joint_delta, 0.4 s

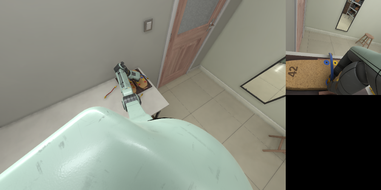R joints -63 41 49 -38 -92 112, 503 531 871, 16 17 -97, 70 -72 -1, 0, tips 17 44 149, 22 70 151, 8 54 76, -14 52 68. Torso joints 690. Base. Head 43 60. Camera 77 43 1653, 37 34 -87, 68 -74 0

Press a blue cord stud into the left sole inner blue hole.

R497473565500470474500t500499500i500501500m500500500r500500500 B500500500
